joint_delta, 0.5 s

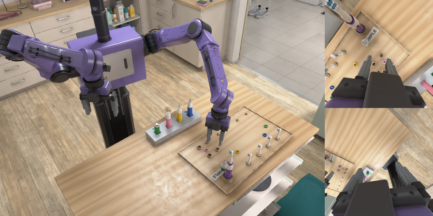R joints 152 29 46 94 109 104 -137, 475 -159 366, 0 0 -100, -57 -82 0, 94. L joints 124 27 27 76 -19 -57 -21, 629 253 127, 15 -18 -97, -76 -66 1, 42. Torso joints 787. Base. Camera 1244 -270 1004, -69 32 -65, 46 89 -5

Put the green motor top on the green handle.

R501500500500500500500500 L363431522274562501545500 B500500500
